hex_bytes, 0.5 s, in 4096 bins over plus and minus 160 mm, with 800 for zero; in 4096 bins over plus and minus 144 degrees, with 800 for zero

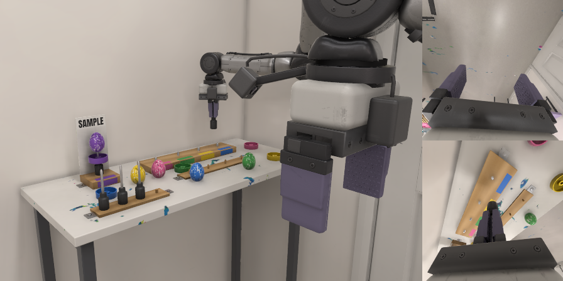R 9 243 1316, 0 100 0, 99 0 -14, 5. L 114 135 323, -1 100 0, 73 1 69, 94. Base. Camera 396, 0 25 97, 100 0 0

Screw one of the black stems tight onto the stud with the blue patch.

9CA8759C27FE8027F4FFE800800800800800800000800800800
